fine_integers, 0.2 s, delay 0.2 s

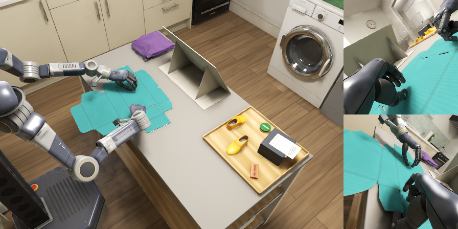R 527 -148 11, 5 25 -97, 42 87 24, 31, tips 16 15 107, 16 78 108, 6 44 74, -10 40 66, -21 39 59. L 626 36 23, 41 -41 -81, -57 58 -58, 12, tips 15 -34 123, 21 -62 125, 4 -61 125, -12 -62 122, -28 -64 109. Base. Camera 142 -994 1111, 38 53 -76, 81 -59 0
52686,-14782,1057,-6827,-30320,-3968,3087,1642,1484,10744,1609,7768,10792,618,4373,7437,-989,3997,6584,-2147,3903,5922,62570,3649,2257,-10637,25767,-8266,1223,1453,-3417,12345,2101,-6169,12501,413,-6110,12533,-1247,-6219,12176,-2751,-6369,10916,0,0,0

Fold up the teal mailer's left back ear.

52820,-14199,3028,-6699,-29463,-7095,2752,1742,1784,10644,1610,7781,10797,622,4381,7388,-996,4007,6569,-2149,3909,5945,62422,3630,871,-10642,25870,-8130,4611,1345,-34,12565,2099,-6172,12499,413,-6103,12461,-1249,-6216,12179,-2745,-6367,10918,-1,-4,-1
